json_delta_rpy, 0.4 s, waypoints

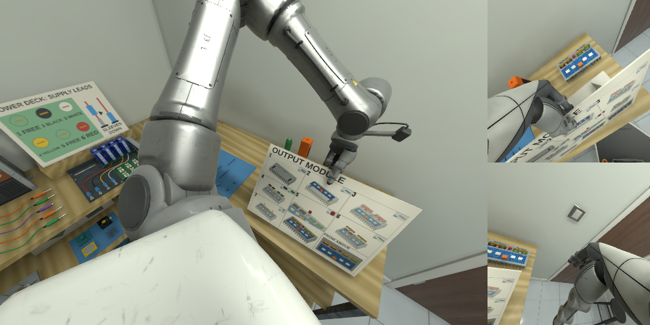R 560 -47 405, 0 0 -100, 100 0 0, 104, tips 9 -10 133, 25 112 135, 7 113 135, -11 113 131. L 466 231 280, -49 -24 -84, -76 -36 55, 0, tips 17 -44 134, 26 -58 135, 5 -57 135, -11 -47 60. Base. Head 63 45. Camera 93 74 660, 32 63 -70, 89 -46 0

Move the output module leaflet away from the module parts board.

{"right": {"rotation": {"roll": 0.1, "pitch": -0.1, "yaw": 0.0}}, "left": {"position": {"x": -1.3, "y": -2.8, "z": -1.2}, "rotation": {"roll": -0.2, "pitch": 0.1, "yaw": 0.1}, "thumb": {"thumb_x": 4.0, "thumb_y": -28.9, "thumb_z": -14.0}, "index": {"index_x": -3.4, "index_y": 15.0, "index_z": -6.0}, "middle": {"middle_x": 0.6, "middle_y": 10.1, "middle_z": -4.7}, "ring": {"ring_x": 0.0, "ring_y": 0.6, "ring_z": 0.1}}}
